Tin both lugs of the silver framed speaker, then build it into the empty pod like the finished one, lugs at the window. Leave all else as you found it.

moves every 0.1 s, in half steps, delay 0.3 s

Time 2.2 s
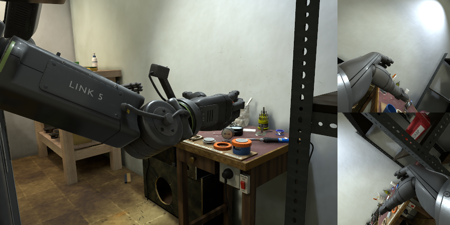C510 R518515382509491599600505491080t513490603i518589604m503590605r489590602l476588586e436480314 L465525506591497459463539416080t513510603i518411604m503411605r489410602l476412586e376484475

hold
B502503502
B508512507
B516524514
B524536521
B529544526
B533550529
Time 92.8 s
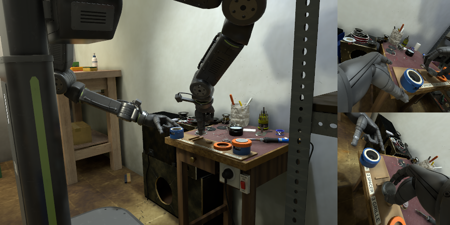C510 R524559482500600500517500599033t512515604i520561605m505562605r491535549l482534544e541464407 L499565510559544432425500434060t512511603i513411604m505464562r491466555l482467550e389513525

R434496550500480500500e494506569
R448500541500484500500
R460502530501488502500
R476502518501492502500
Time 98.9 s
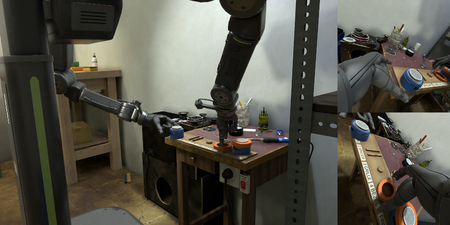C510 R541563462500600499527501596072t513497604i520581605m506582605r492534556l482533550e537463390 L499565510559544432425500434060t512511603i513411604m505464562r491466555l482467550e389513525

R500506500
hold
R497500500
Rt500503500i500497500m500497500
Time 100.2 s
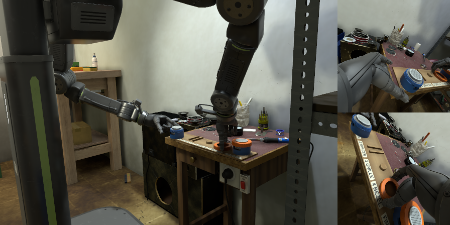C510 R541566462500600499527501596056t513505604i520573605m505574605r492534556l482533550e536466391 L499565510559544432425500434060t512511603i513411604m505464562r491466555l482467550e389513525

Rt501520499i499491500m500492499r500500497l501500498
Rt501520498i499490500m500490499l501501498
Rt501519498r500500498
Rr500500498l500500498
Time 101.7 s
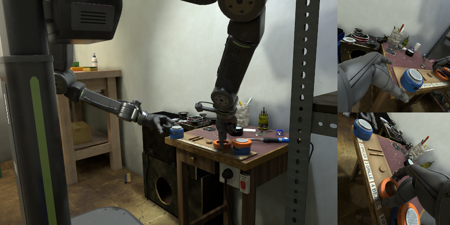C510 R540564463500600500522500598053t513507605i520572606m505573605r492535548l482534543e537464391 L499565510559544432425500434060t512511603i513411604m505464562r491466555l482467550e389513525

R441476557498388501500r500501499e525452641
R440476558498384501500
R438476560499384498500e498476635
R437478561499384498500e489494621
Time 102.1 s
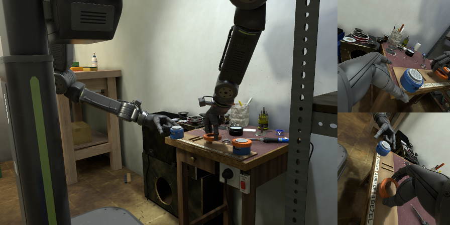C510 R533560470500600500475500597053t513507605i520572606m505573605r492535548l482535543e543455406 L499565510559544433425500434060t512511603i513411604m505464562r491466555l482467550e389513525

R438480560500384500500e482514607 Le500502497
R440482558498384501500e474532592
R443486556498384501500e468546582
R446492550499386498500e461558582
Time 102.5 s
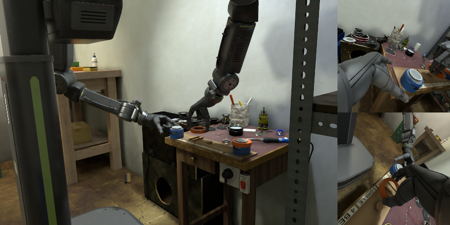C510 R522556481500600501419500559053t513507605i520572606m505573605r492536547l482535543e544450429 L499565510559544432425500434060t512511603i513411604m505464562r491466555l482467550e389513525

R450496546499390498500e454558581
R455500542499394498500e447552582
R462502536500408500500
R470502529500426500500
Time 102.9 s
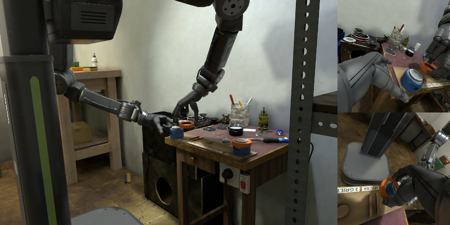C510 R512554491500600500400500493053t513507605i520572606m505573605r492536547l482535543e539457444 L499565510559544432425500434060t512511603i513411604m505464562r491466555l482467550e389514524

R480500517500456500500
hold
hold
hold
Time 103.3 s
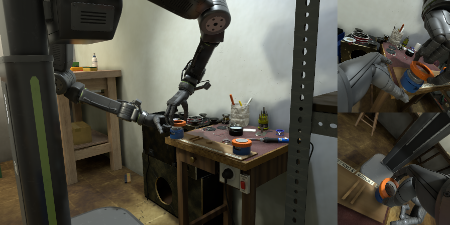C510 R506554498500600500420500440053t513507605i520572606m505573605r492536547l482535543e531464457 L499565510559544432425500434060t512511603i513411604m505464562r491466555l482467550e389513524

hold
hold
R500502497502500499500t500524496i500488499m499488498 Lt500495501i500505501
R500504497t500525496i499487499m499487498 L500500497t500489501i500511501
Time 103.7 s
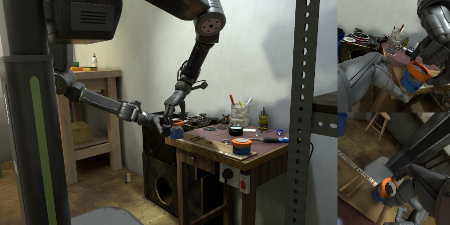C510 R505554499500600500426500433053t513507605i520572606m505573605r492536547l482535543e529465460 L499565510559544432425500434060t512511603i513411604m505464562r491466555l482467550e389513524

R500506497500500497500i499487499 Lt500491502i500509502l500500499
R499508498t501525496m500487498 L502500496t500498500i500503500
R499510498 L502498496t500498500i500503500
R499510498 L502500493t500489501i500512501m500500499r500500499l500500499
R500510497 L503500492t500499500i499500500m500499500r500500501l500500501
R499510498 L506502489i500497499r500500501l500500501
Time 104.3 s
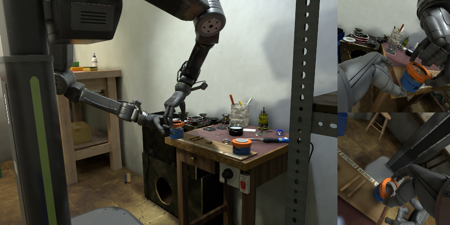C510 R505555498501600500426501433052t512507605i520572606m505573605r492536547l482535543e529465460 L499565509559544432425500434046t512501605i513421606m505464562r491466555l482467550e389514524

R500510500 L509502486t500504499i500494499m500500501
R500508503 L511504485
R500504506 L509504486
R499502508 L509504486
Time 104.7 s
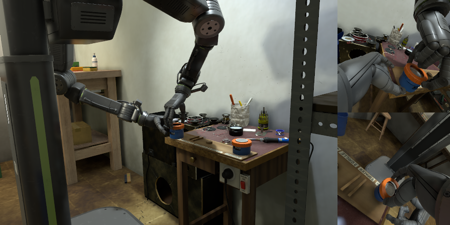C510 R505557498501600500426501433052t512507605i520572606m505573605r492536547l482535543e528466460 L500565508559544432425500434042t512498605i512424606m505463562r491466555l482467550e390514524

R499500511502500499500 L509504486
R499500514 L509504486
R501500513t503525496 L508504488
R499500511 L508504491
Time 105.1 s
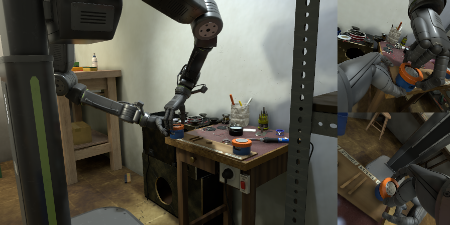C510 R505558499501600500426501433052t512507605i520572606m505573605r492536547l482535543e527467461 L502566506559544432425500434044t513500605i513421605m505464563r491466556l482467550e392515522

R501500507
L502500496
hold
Lt500498500i500503500
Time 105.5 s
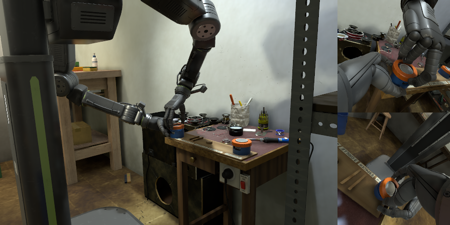C510 R505558502502600500426501433052t513507605i520572606m505573605r492536547l482535543e525468463 L503567504559544432425500434044t513500605i513421605m505464563r491466556l482467550e394515520

Lt500495500i500505500
Li500505500
Lt500496500i500505500
Rt500524496 Lt500496500i500505500
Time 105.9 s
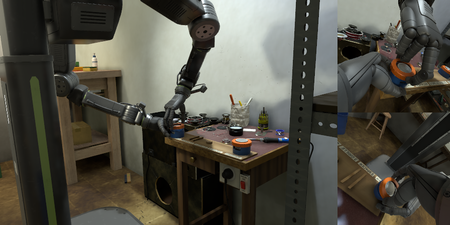C510 R505558502502600500426501433052t513507605i520572606m505573605r492536547l482535543e525468463 L504567504559544432425500434043t512499605i513423605m505464563r491466556l482467550e394516520

Li500505500
Lt500497500i500505500
Lt500502500i500505500
Lt500496500i500505500l501500499
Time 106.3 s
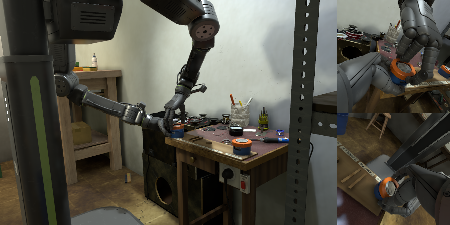C510 R505558502502600500426501433052t513507605i520572606m505573605r492536547l482535543e525468463 L504567504559544432425500434034t512493605i513430605m505464563r491466556l482467550e394516520

Lt501485499i501514499m500500498r500500498l501500498
Lt502476497i503522496m500500497
Lt502476496i503524494r500500497l500500498
Lt502475495i503526493m500500497l500500498
Lt502475495r500500498
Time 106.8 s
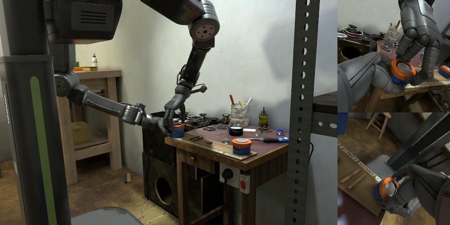C510 R505558502502600500426501433052t513507605i520572606m505573605r492536547l482535543e525468463 L504567504559544432425500434031t512492605i512433605m505464562r491466555l482467550e394516520

Lm500500497r500500498l501500498
Lr500500498
Lm500500497r500500498l500500498
hold
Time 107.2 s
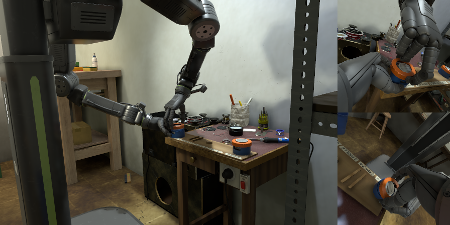C510 R505558502502600500426501433053t513507605i520572606m505573605r492536547l482535543e525468463 L503567504559544432425500434029t513490604i513434605m505463558r491466552l482467547e394516520

Lm500500498r500499498l500500498
hold
Lm500499498r500499498l500499499
hold
L502498499
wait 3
R499500498500504500500
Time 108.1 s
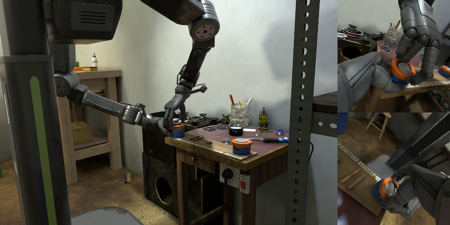C510 R505558502502600500426501433053t513507605i520572605m505573605r492536547l482535543e525468463 L504567504559544432425500434029t512490604i513434605m505462553r492465548l482466543e394516520

R499500498500508500500
R499502498500518500500t501523497i498488499m501488498
R499502498500532500500
R499502498500566500500
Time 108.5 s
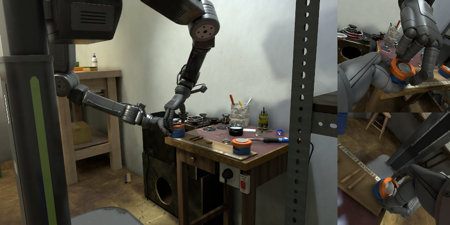C510 R505558502502600500425501434053t512507605i520572605m505573605r492536547l482535543e525468463 L504567504559544432425500434029t512490604i513435605m505462553r492465548l482466543e394516520

R499500498502602499500e546508425
R502500499502628499500 Lt504475495i502524494r500499499l500499499
R500500497501636502500
R500500497501638502500
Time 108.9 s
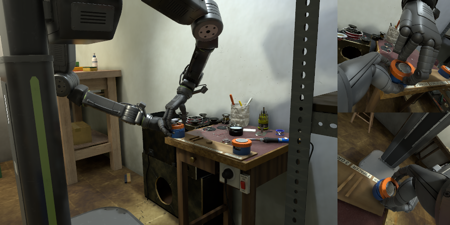C510 R505558502502600499411501455053t512507605i520572605m506573605r492536547l482535543e527468460 L504567504559544432425500434029t512490604i513435605m505462553r492465548l482466543e394516520

R499500498501634502500t504523497i498489499m499489498
R499500498501610502500
R499500498503580503500
R497500500501558502500
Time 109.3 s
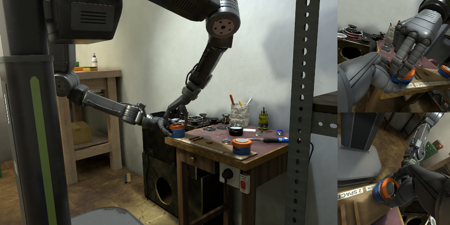C510 R505558502502600498405503532053t510507604i520571605m506573605r492536547l482535543e536468444 L504567504559544432425500434029t512490604i513435605m505462553r492464547l481465542e394516520

R497502500501548502500
R496500498501546502500
R497500500501546502500e490456552 L499500498
R499500498500548500500e494470529
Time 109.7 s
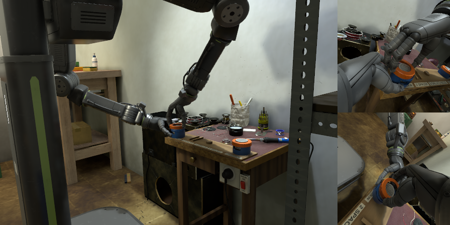C510 R505558502500600498432502573053t512506605i519571605m505572605r492536547l482535543e540461440 L504567504559544432425500434029t512490604i513435605m505462553r492464547l481465542e394516520

R503502497500550497500
R503502497499550496500e500500500
R502502496499550498500
R500502497499550498500
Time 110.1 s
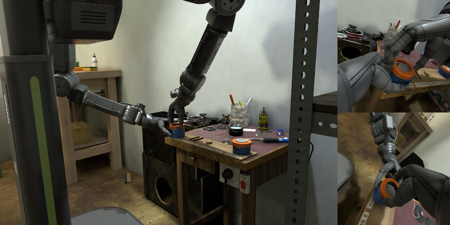C510 R505558503498600499455500589053t512506605i519571605m505572605r492536547l482535543e539453447 L504567504559544432425500434029t513490604i513435605m505462553r492464547l481465542e394516520

R499502498500568500500e503538473
R496502501502596499500e502580442
R497502497500620500500e491622420
R499504493499634498500
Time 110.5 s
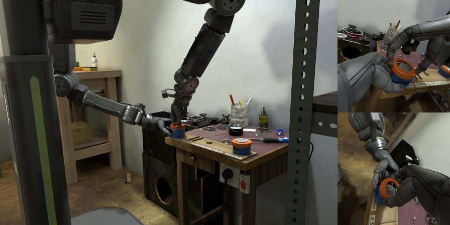C510 R505558502499600498484501599053t513506605i519571605m505572605r492536547l482535543e539453447 L504567504559544432425500434029t513490604i513435605m505462553r492464547l481465542e394516520

R502504493497630500500
R500504494499620498500e455586510
R496502498500606500500e464516577
R496502498502574499500e477474595
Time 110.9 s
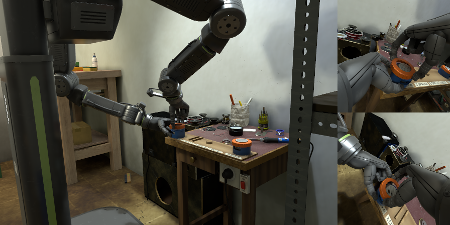C510 R505558502498600499551502586053t512506604i519571605m505572605r492536547l482535543e538469438 L504567504559544433425500434029t513490604i513435605m505462553r492464547l481465542e394516520

R498500501502540496500
R500500500500514497500
hold
hold
